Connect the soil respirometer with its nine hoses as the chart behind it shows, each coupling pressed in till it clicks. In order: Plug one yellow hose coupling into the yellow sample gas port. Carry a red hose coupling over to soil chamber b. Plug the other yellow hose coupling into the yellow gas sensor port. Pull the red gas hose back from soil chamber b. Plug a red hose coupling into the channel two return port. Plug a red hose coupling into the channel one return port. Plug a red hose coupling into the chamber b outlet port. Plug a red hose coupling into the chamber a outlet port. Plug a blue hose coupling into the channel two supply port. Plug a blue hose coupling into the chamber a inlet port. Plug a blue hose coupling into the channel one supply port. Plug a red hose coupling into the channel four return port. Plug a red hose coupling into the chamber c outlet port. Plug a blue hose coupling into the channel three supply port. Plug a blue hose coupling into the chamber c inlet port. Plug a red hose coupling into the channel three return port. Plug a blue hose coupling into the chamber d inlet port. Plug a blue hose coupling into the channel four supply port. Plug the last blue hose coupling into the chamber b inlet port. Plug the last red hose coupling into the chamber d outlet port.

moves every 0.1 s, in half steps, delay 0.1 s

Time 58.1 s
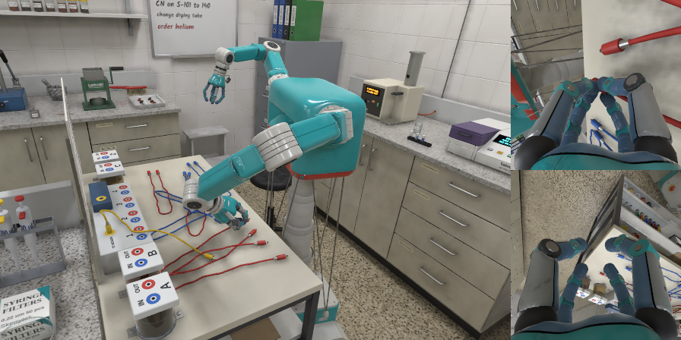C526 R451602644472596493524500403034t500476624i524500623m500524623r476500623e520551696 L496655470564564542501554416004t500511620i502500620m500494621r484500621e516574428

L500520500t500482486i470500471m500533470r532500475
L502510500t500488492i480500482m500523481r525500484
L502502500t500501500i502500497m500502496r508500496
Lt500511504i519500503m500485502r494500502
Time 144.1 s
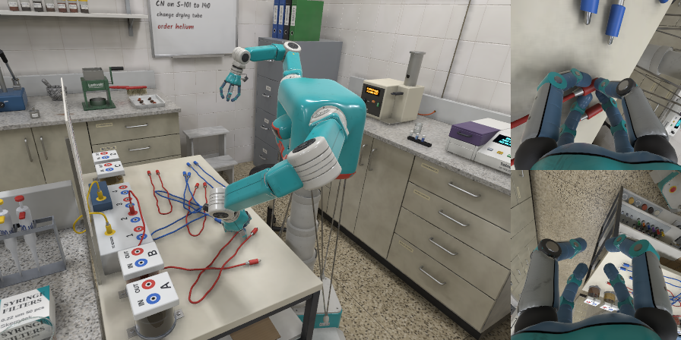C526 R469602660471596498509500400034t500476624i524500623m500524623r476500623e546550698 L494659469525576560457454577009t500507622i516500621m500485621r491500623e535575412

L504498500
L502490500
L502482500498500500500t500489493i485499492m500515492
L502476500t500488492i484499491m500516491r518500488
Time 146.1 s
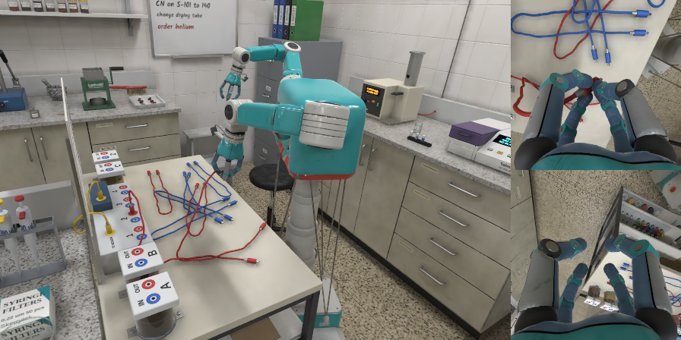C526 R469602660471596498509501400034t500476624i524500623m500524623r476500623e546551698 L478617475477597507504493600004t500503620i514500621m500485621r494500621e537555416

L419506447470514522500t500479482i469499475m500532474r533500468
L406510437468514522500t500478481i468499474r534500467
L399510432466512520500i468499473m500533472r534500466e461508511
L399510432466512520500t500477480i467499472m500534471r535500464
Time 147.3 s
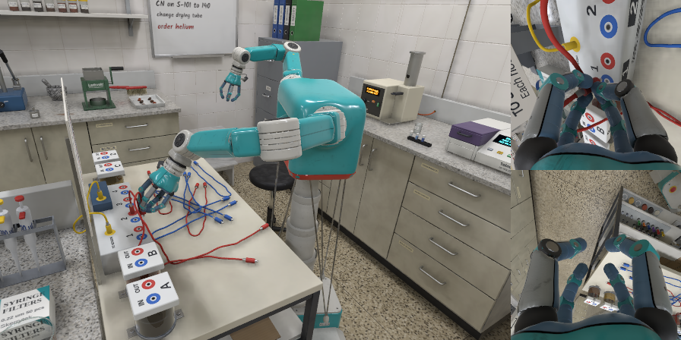C526 R469602660471596498509501400034t500476624i524500623m500524623r476500623e546551698 L427631443446579470517545587003t500502619i514500621m500485621r494500621e515567423

L491508495m500532475
L500500498e496498502
Le498492502
hold
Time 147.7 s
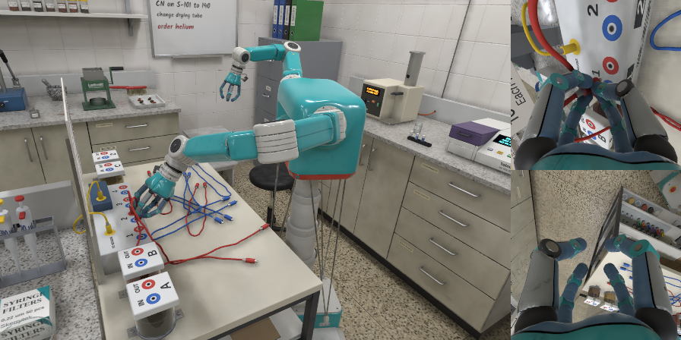C526 R469602660471596498509501400034t500476624i524500623m500524623r476500623e546550698 L426632443446578470517545587003t500502620i514500621m500485621r494500621e515567423

hold
L500506504500498502500
L497514508499498504500
L495522511499496506500
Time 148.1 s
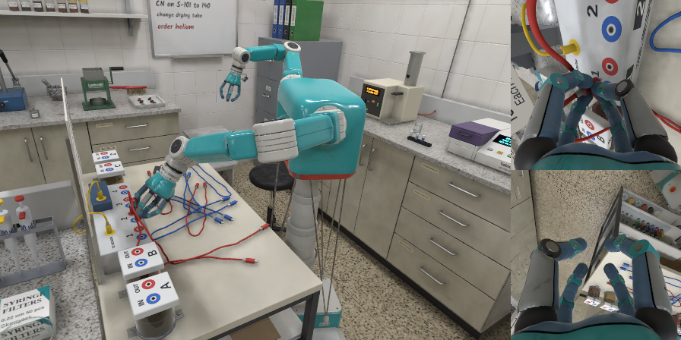C526 R469602660471596498509501400034t500476624i524500623m500524623r476500623e546550698 L425634443445577469516546587003t500502620i514500621m500485621r494500621e514568424

L495524511499496508500
L499520506
L500514502
L500508498
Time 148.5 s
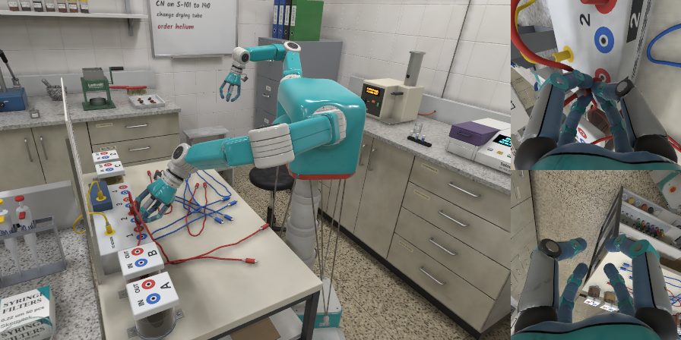C526 R469602660471596498509501400034t500476624i524500623m500524623r476500623e546550698 L425639445443575468512547588003t500502620i514500621m500485621r494500621e512571424

L499508494
L499508494502500500500
L500510498504500500500
L502516500506500497500t500477479i466500469m500535469r536500462
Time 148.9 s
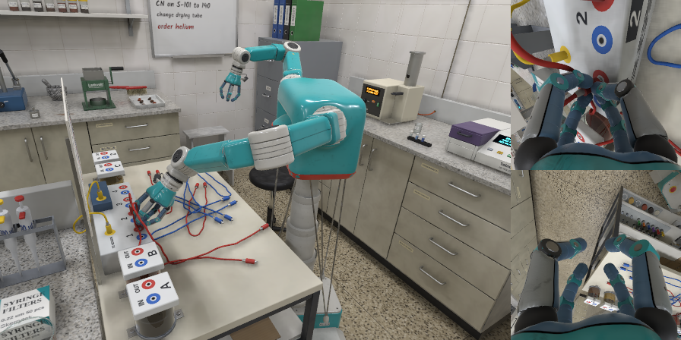C526 R469602660471596498509501400034t500476624i524500623m500524623r476500623e546550698 L424640444442576469512546588003t500502619i514500621m500485621r494500621e512572424

L502526500505500495500t500475476i463500464m500538463r539500456
L502534498505500495500t500473472i461500458m500540458r540500450
L502540498505500495500
L500536498505500495500
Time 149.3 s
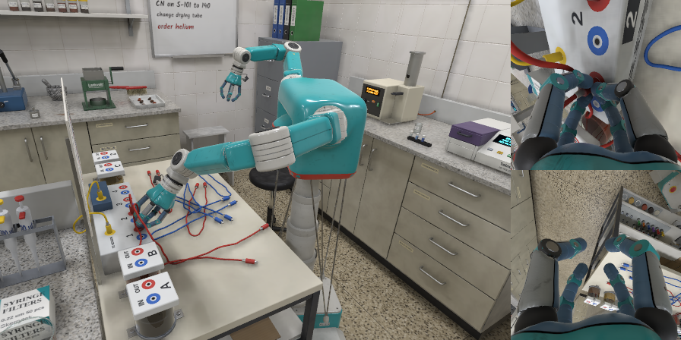C526 R470602660471596498509500400034t500476624i524500623m500524623r476500623e546550698 L424642444443576471512543589003t500501619i514500621m500485621r494500621e512573424

L502530500
L502520502500500496500
L502510502496500497500
L502504502494500499500
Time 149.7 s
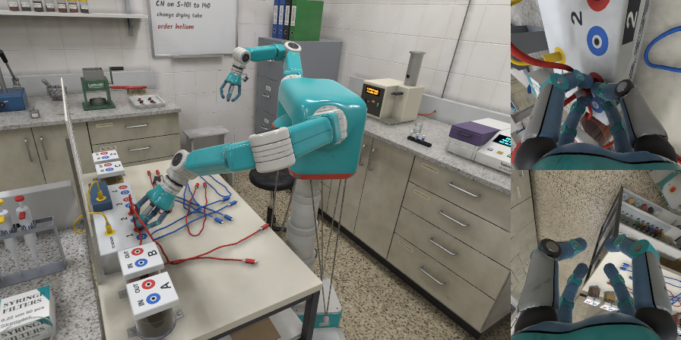C526 R469603660471596498509501400034t500476624i524500623m500524623r476500623e546550698 L424642444443576470512544589003t500501619i514500621m500485621r494500621e512573424

L502502502494500501500
hold
L502500502
hold
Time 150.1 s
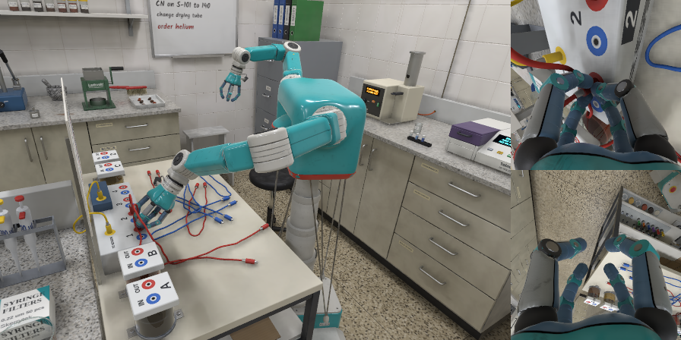C526 R469602660471596498509501400034t500476624i524500623m500524623r476500623e546550698 L424642444442575468511546588003t500501619i514500621m500485621r494500621e512574424

hold
L502496502
L502492502t500474473i461500459r540500451
Lt500482484i468500473m500533472r532500468
Lt500504498i489500493m500513493r507500492
Lt500520504i508500502m500494502r485500502
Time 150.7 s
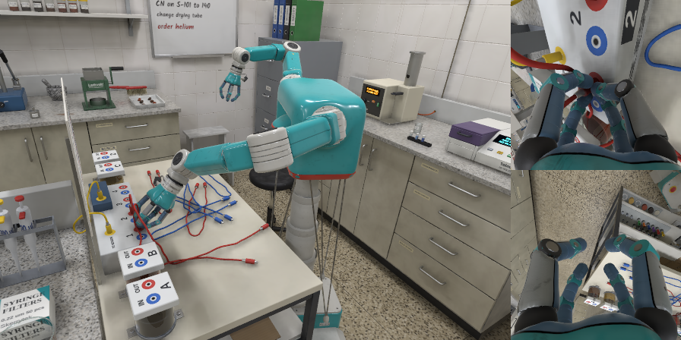C526 R469602660471596498509501400034t500476624i524500623m500524623r476500623e546550698 L424642444443575468512546588003t500502619i514500621m500485621r494500621e512573424

Lt500521504i511500502m500490502r483500502
Li511500502m500490502
Lt500509502i509500502m500492502
Lt500507502i506500501m500498500r494500501
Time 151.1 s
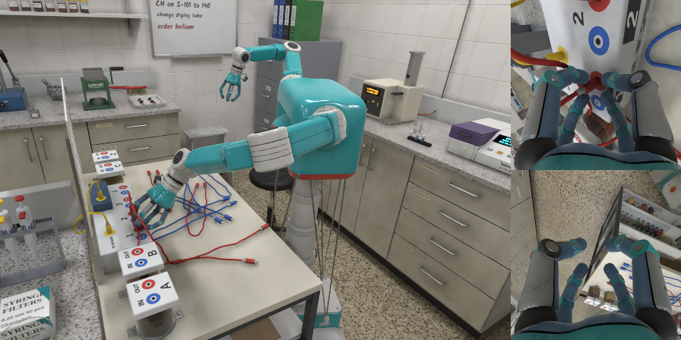C526 R469602660471596498509501400034t500476624i524500623m500524623r476500623e546550698 L424641444442575468511547588030t500520622i523500623m500476623r480500622e512573424

L502502500t500507502i504500501
L502500500t500507502r495500501
L502498500t500507502i501500500m500501500r495500501
L506492503i499500500r496500501
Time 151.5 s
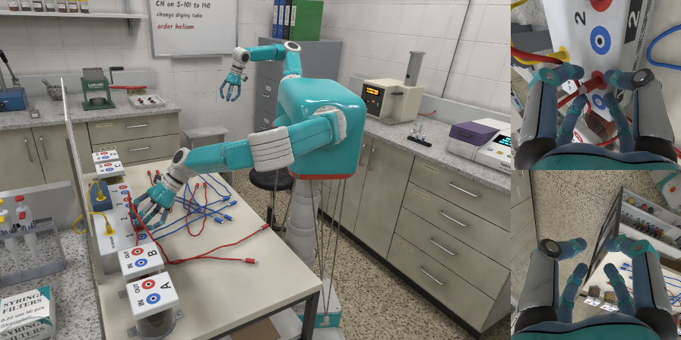C526 R469602660471596498509501400034t500476624i524500623m500524623r476500623e546550698 L424641444442575468511547588033t500522622i528500624m500476623r477500623e512573424

L515482508t500503501i498500499m500501499r499500500
L528462517t500493498i489500497m500509497r510500497
L541444525t500485494i481500492m500517492r519500492
L554430530t500481491i476500487m500523488r525500487
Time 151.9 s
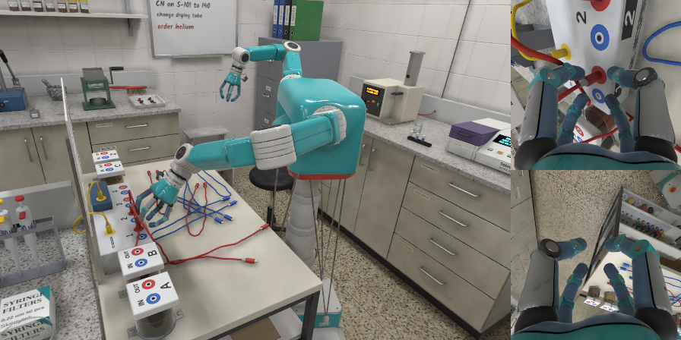C526 R469602660471596498509501400034t500476624i524500623m500524623r476500623e546550698 L428635446442575468512546588029t500522622i522500622m500480621r479500622e515569422

L558428533t500504502i505500503m500493503r494500503
L556440529503500496500e529460492
L553456524509498491500i515500507r484500507
L553466520516496482500
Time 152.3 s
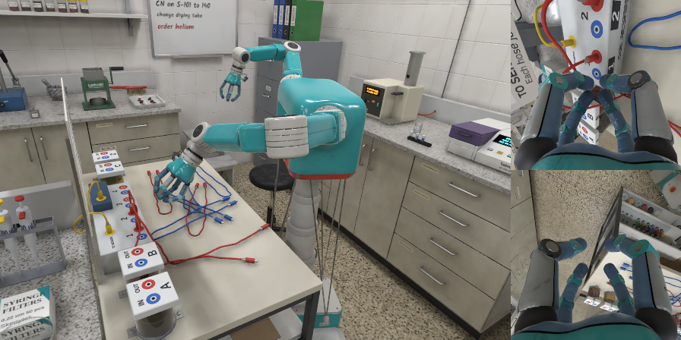C526 R469602660471596498509501400034t500476624i524500623m500524623r476500623e546550698 L441622452444577469512545589027t500521622i519500622m500481622r481500622e522561420

L559472519525496473500
L566482516532494466500t500501500
L574490515536492461500
L584502514537492459500
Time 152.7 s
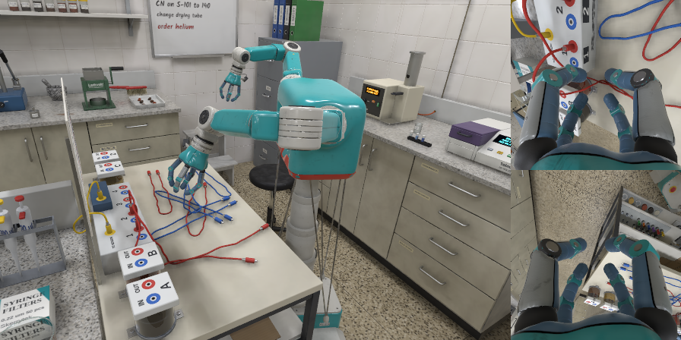C526 R469602660471596498509501400034t500476624i524500623m500524623r476500623e546550698 L454618456463591483516524596034t500523623i523500623m500476623r476500623e530557418

L592510513539492457500
L602516514537490455500
L609518515537490453500
L602522514535492453500
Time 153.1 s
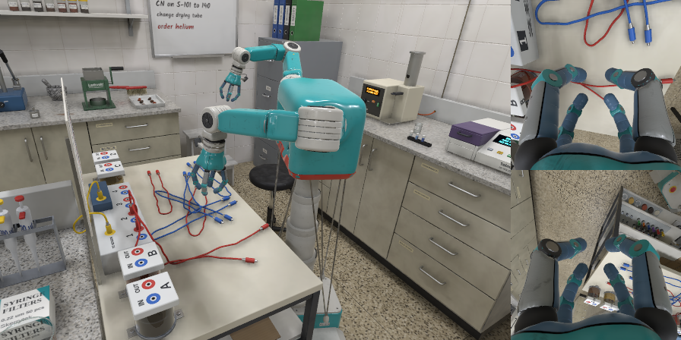C526 R469602660471596498509501400034t500476624i524500623m500524623r476500623e546550698 L476621460494600508512493599034t500524623i524500623m500476623r476500623e540557414

L588526511535492453500
L578532509532490452500
L571538507531492454500
L568546510527494460500e500516496
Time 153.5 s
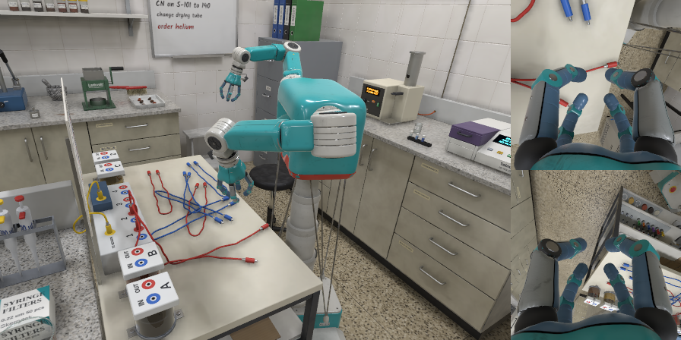C526 R469602660471596498509501400034t500476624i524500623m500524623r476500623e546550698 L495627463527591532499467594034t500524623i524500623m500476623r476500623e544560412

L563552508522494467500
L558554509513496478500
L551554508508498487500
L537540506
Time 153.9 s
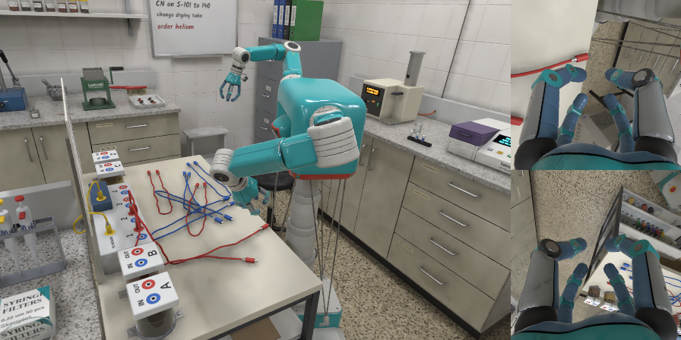C526 R469602660471596498509501400034t500476624i524500623m500524623r476500623e546550698 L508638464544578545487455589034t500524623i524500623m500476623r476500623e544564411

L523524503
L510510501
hold
hold
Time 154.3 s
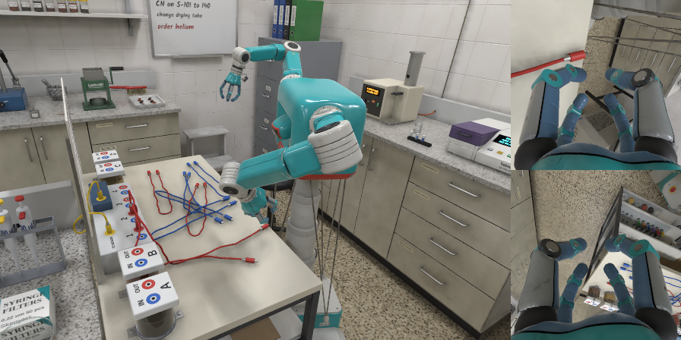C526 R469602660471596498509501400034t500476624i524500623m500524623r476500623e546550698 L513643465544577546486455588034t500524623i524500623m500476623r476500623e545565411

hold
L503506506
L503516510
L504528516
L502538520500498500500
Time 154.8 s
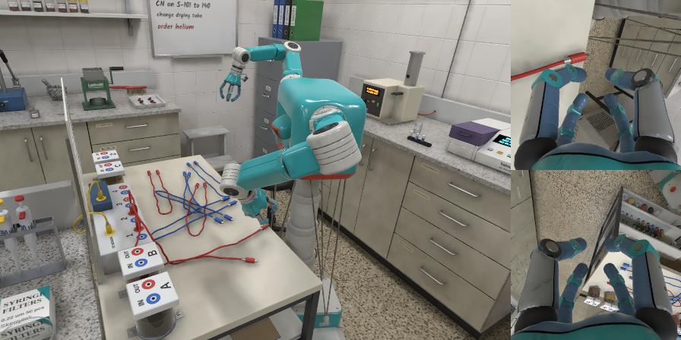C526 R469602660471596498509501400034t500476624i524500623m500524623r476500623e546550698 L513646466544577546486455588034t500524623i524500623m500476623r476500623e543567411

L504542520
L504540518500498500500
L504536514500498500500
L505532509
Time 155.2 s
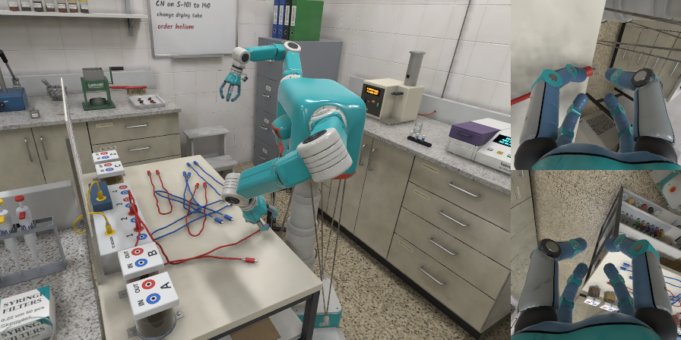C526 R469602660471596498509501400034t500476624i524500623m500524623r476500623e546550698 L514655470544577547485455588034t500524623i524500623m500476623r476500623e539572412

L505524505e484510504
L502518502
Lt500496500i498500501m500502501r504500500
Lt500495500i499500502m500501502r505500500
